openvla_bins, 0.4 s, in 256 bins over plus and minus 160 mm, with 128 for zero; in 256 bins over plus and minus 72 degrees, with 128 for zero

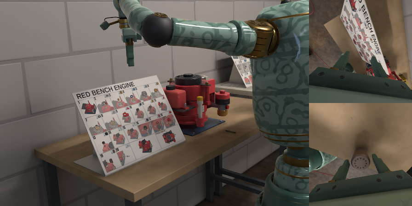R 595 -4 1761, 5 97 24, 13 -24 96, 68. L -87 -149 1256, 5 97 24, -14 -23 96, 64. Base. Camera 1263, -5 -97 -24

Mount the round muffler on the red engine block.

128 131 129 129 128 128 66 128 128 128 128 128 128 148 128 128 128
